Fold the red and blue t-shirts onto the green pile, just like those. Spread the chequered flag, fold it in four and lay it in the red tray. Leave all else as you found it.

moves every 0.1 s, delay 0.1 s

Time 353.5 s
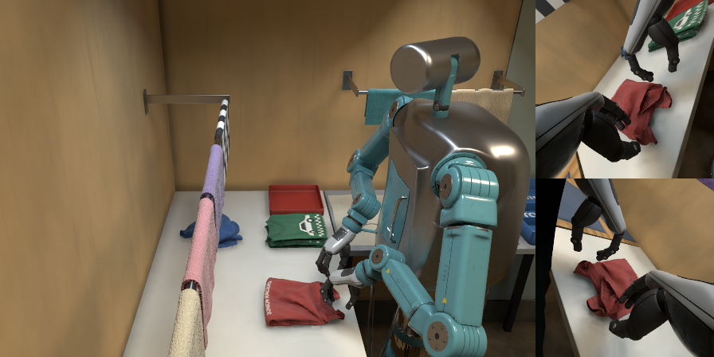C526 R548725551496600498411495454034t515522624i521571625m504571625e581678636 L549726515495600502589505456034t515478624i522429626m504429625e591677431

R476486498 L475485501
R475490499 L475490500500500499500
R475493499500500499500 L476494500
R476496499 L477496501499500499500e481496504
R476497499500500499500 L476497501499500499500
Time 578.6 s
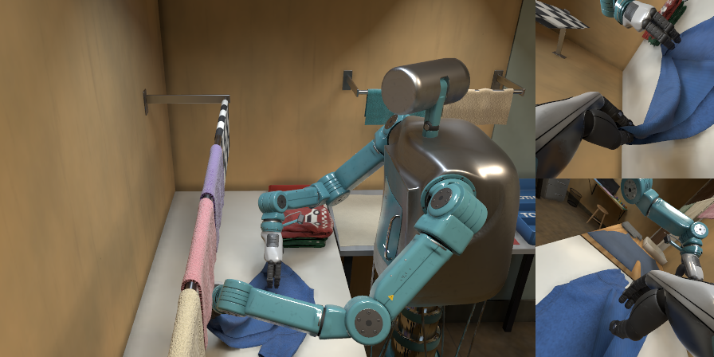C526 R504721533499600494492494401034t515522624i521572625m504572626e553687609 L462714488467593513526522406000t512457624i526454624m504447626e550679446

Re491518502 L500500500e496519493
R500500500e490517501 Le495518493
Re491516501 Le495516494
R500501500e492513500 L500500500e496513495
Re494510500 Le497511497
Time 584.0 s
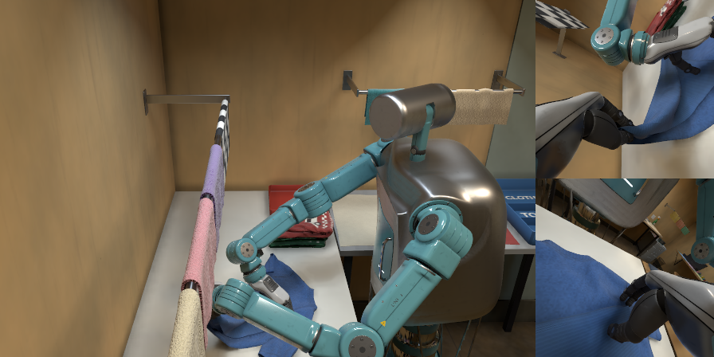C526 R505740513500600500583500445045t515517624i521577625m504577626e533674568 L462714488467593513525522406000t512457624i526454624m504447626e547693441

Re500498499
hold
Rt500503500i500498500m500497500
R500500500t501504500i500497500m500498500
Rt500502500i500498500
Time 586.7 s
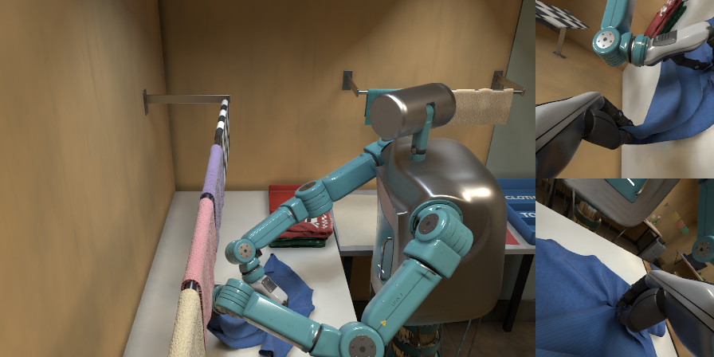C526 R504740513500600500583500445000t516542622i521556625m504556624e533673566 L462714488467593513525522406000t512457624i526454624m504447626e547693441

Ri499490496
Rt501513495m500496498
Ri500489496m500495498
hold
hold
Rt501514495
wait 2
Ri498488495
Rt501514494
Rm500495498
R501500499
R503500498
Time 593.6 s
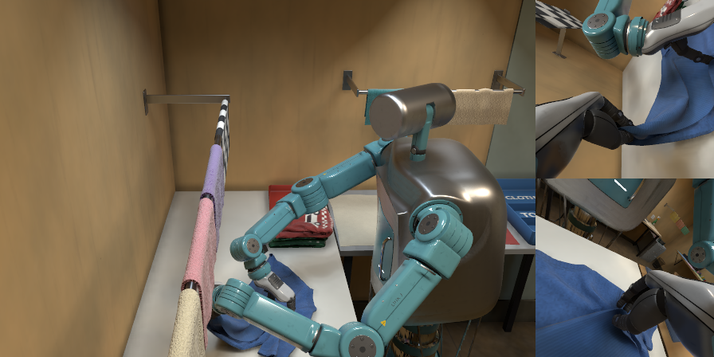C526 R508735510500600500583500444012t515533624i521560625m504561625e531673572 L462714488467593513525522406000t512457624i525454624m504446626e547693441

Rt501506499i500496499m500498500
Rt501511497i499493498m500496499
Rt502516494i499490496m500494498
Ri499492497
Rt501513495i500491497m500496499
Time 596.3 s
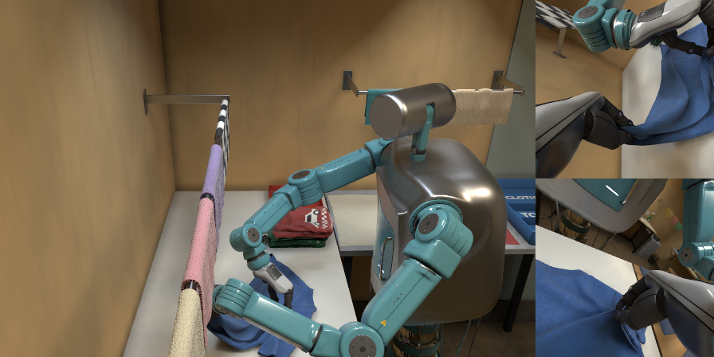C526 R507729512500600500579500439000t516541623i521554625m504554624e527670578 L462714488467593513525522406000t512457624i525454624m504446626e547693441

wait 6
R499498501500501500500
R497496503500503500500
R495494505500505500500
R493493507499507501500 L499501500
R491491509499510501500
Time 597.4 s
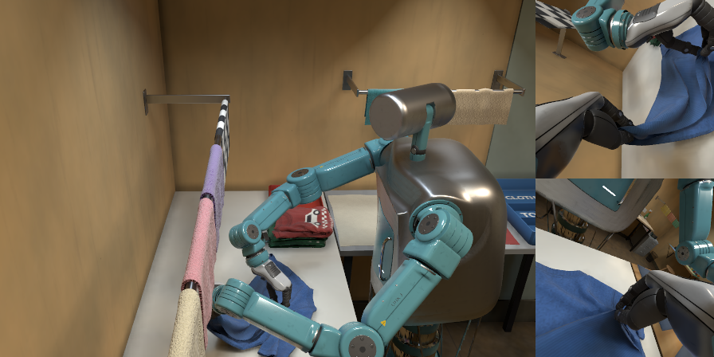C526 R505727513499600499575500434000t516541623i521554625m504554624e526669582 L462714488467593513526522406000t512457624i525454624m504446626e547693441

R490489511500512501500 L499501500
R489488511500512501500 L498501500
R488489512500512501500 L498501500
R488491512499513501500 L498501500
R487493512499513502500 L499501501
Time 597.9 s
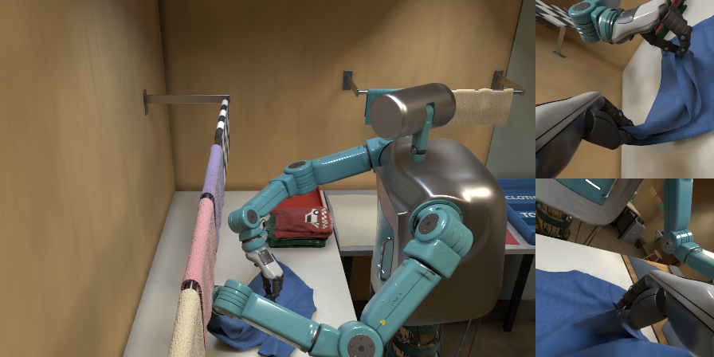C526 R500721519497600500561501421000t516541623i521554625m504553624e525668592 L461715488467593513525522406000t512457624i525454624m504446626e547693442

R487495512499512502500 L499501501
R487497513499512502500e499495519 L498501500
R487498513499511502500 L498501500
R487499513499511503500 L498501500
R487500513499510503500 L498502500
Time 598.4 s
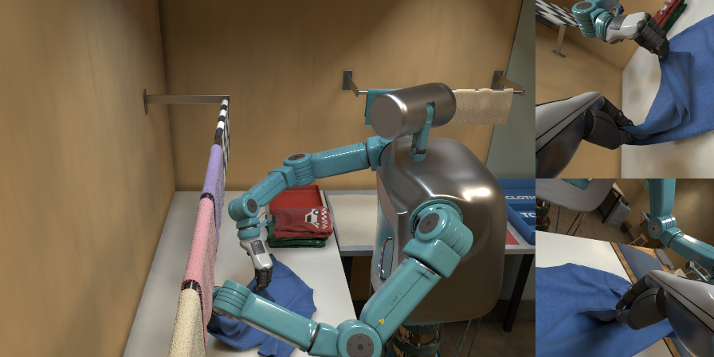C526 R493719525493600499542502409000t516542623i521554625m504553624e524666602 L460715488467593513525522406000t512457624i525454624m504446626e546693442

R486500513499510503500 L498502500
R485500513498510503500
R485500513498510503500 L498501500
R485500514499510503500 L498501501
R485499513499510503500 L498502501
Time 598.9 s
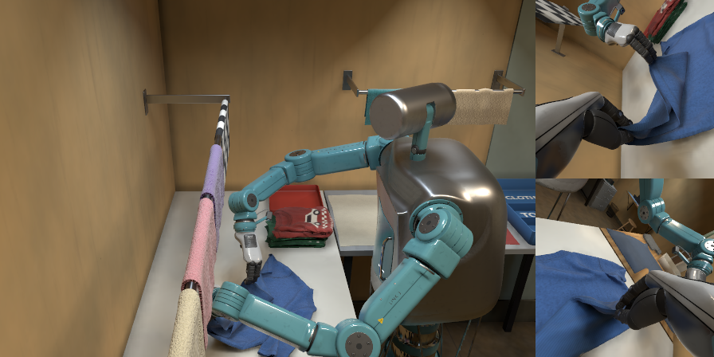C526 R485719532488599498525501403000t516542623i521554625m504553624e526666610 L459716488467593513525522406000t512457624i525454624m504446626e546692443

R485499513499510503500 L498502500
R484500512498510503500 L498502500
R484500512498510503500 L498502500
R484500512499510503500m501497499 L498502500
R485500511499510503500 L497502500
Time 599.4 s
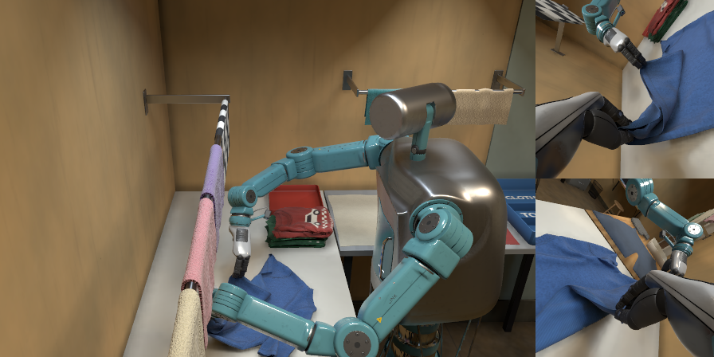C526 R477719539482598498506500400000t516542623i521554625m504553624e527667616 L458717488467593513525522406000t512457624i525454624m504446626e545692444

R484500510498510503500e501497508 L497502501
R484501510498510503500 L497502501500501500500
R483501509498510503500 L497502501
R484502509498510503500 L497502501499501501500
R483502509497510503500 L496503501499502501500
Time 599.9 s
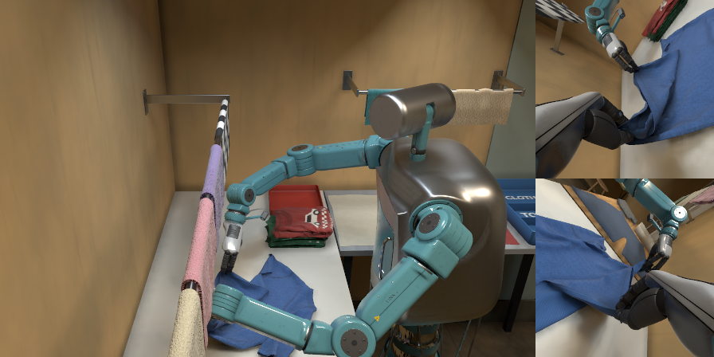C526 R468719544477597499488496401000t516542623i521554625m505553624e528666620 L457718488467593513525522406000t512457624i525454624m504446626e544692445

R483503509497510502500 L496503501
R483504508497510502500 L496503500500501500500
R483504508497510503500 L496503500499501500500
R482504508497510503500 L495503501499502500500
R483504507498510502500 L495503502
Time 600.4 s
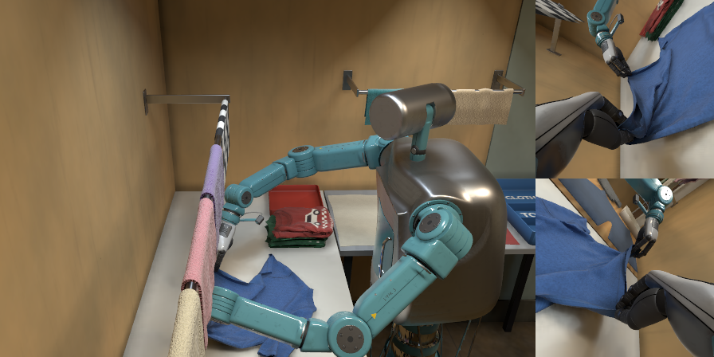C526 R459721549473596499471490405000t516542623i521554625m505553624e529668621 L455720489467593513522521405000t512457624i525454624m504446626e542691447

R483504506498509502500 L495503501500501501500
R486503505498508502500 L496503500500501501500
R488503504498506502500 L496502500
R491502503499505502500 L497501501
R494502502 L498501501499501500500
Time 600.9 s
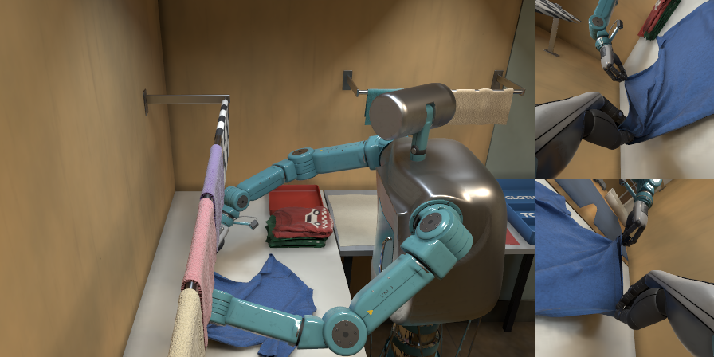C526 R451723551470595499458486410000t516542623i521554625m505553624e529669619 L452721489466593514520521404000t512457624i525454624m504446626e540690449

R497501501500502501500
hold
hold
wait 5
R500499500 L500499499
Re498498503 Le500504498
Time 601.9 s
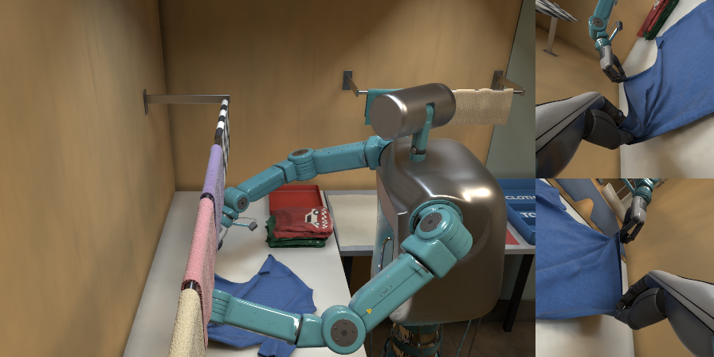C526 R450723552468595500456485411000t516542623i521554625m505553624e529669619 L452722489466593513519520404000t512457624i525454624m504446626e539689450

R500499500e497501505 L500498500e499508496
Re496505507 Le498512495
Re495508508 Le497514494
R500498500e495509508 Le496516493
Re494510509 Le495517493
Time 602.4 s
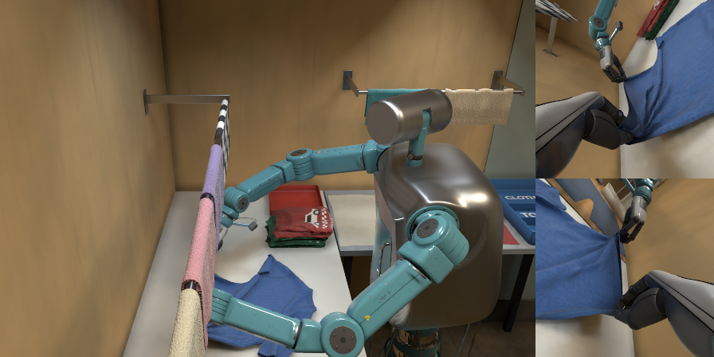C526 R450723552468595500456485411000t516542623i521554625m505553624e527671621 L452721489466593513519520404000t512457624i525454624m504446626e538694448

Re494511508 Le495518494
R500500500e494512508 Le494518494
Re494511507 Le494516494
R500500500e494510506 L500500500e495514495
Re495508504 L500501500e495512496
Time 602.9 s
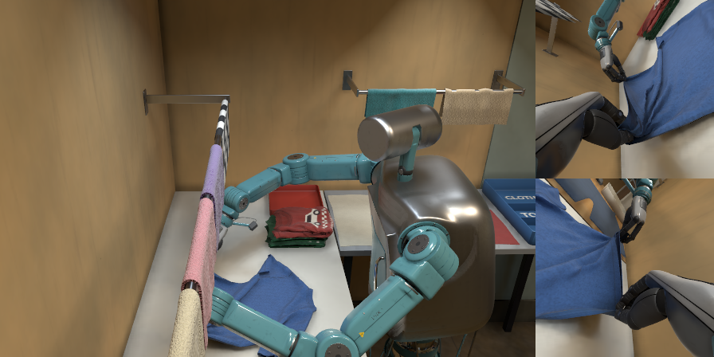C526 R450723552468595500456485411000t516542623i521554625m505553624e524677626 L452721489466593513519520404000t512457624i526454624m504446626e535703444

R500501500499500499500e496507503 Le496509497
Re498505502 L500501500
hold
R500500500
hold
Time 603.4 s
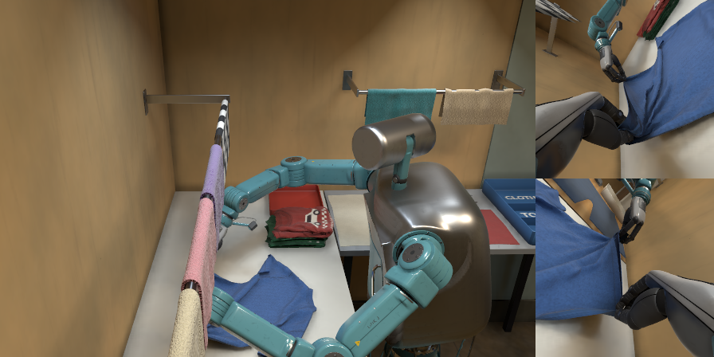C526 R450723552469595499456485412000t516542623i521554625m505553624e522680627 L452721489466593513519520404000t512457624i526454624m504446626e533707443

hold
R498502500 L499501500
R497502501 L498502500
R495502501 L496503500
R493503502 L495504500
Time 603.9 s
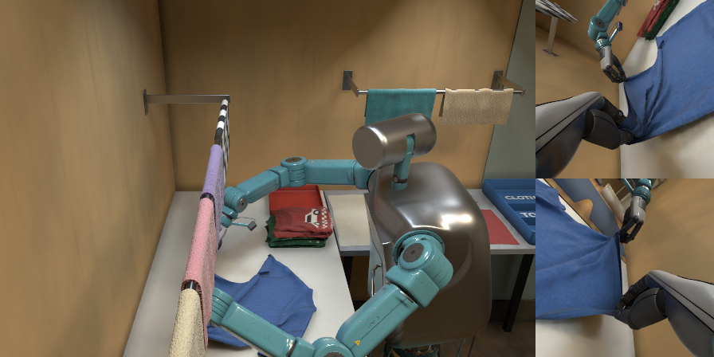C526 R449723552469595499456485411000t516542623i521554625m505553624e522680627 L451722489466593513519520404000t512457624i526454624m504446626e533706444

R491504502 L494504500
R489505503501500500500 L493505500499500500500
R488505503 L492506501
R488506503 L491507501499501500500
R487506504 L491506501499501500500
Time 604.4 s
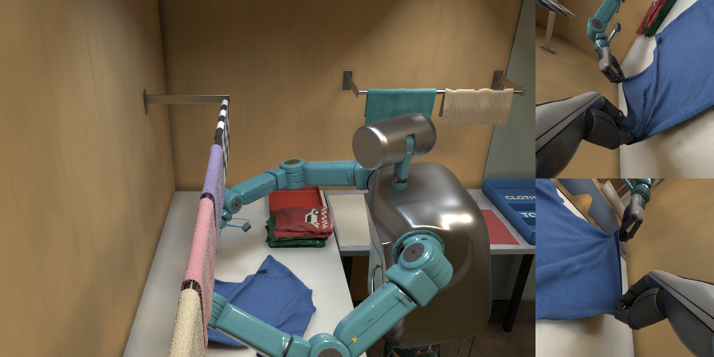C526 R445725553469595500456486411000t516542623i521554625m505553624e521681624 L448724490466593513519520404000t512457624i526454624m504446626e531705446

R487506503 L491505500
R487505503 L492506500499500500500
R487505503 L492506500499500500500
R487505503 L492506500499501500500
R488505503m500496498 L492506501499501500500
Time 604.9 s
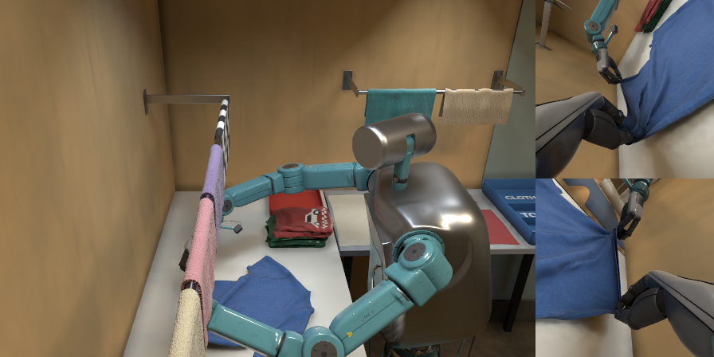C526 R438728555469595500456486411000t516542623i521554625m505553624e519683619 L444727490467594511518518403000t512457624i526454624m504446626e528703449

R490505503 L493505501
R492504503 L494504500499500500500
R494502502 L496503499
R496501501 L497502500
R498501500
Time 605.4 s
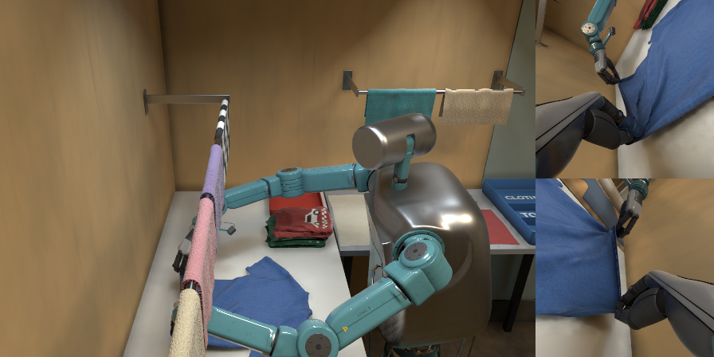C526 R433730556469595500456486411000t516542623i521554625m504553624e518684614 L440730490467594511517517403000t512457624i526454624m504446626e526701452

hold
hold
hold
R499500500 L500500500500499500500
R499501498500501501500 L499501501501497499500
R499501496499502500500 L498502503502495499500
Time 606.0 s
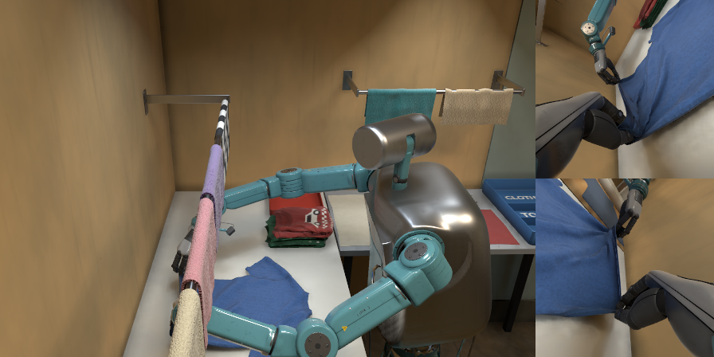C526 R433731556469595500456486411000t516542623i521554625m504553624e518684613 L440730490467594510518517403000t512457624i526454624m504446626e525701452

R499501495499502500500 L498503505503493498500
R498501492498502500500 L498504506503491498500
R498501490498502500500 L497504507504489497500
R498501489497503500500 L497504508505487497500
R499500489497503500500 L497503509505487497500
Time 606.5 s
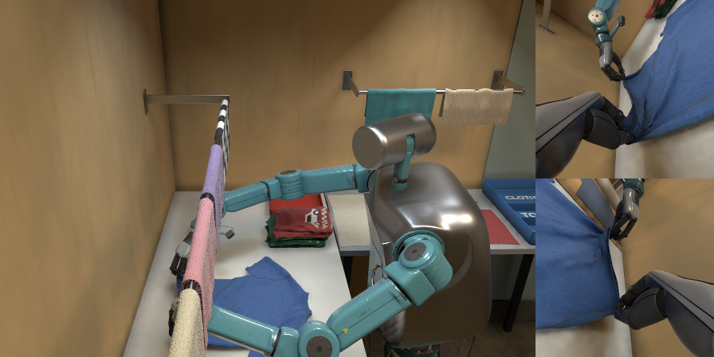C526 R432731553469595499453483413000t516542623i521554625m504552624e518684610 L439732493469595511532521408000t512457624i526454624m504446626e527704453

R500501489497504500500 L498503509505487497500
R500500489497504500500 L498502509505487498500
R500500488497505499500 L498503509505487498500
R499500488496505499500e498497495 L497502509505487498500
R499500489496505499500e498497495 L498502509505487498500
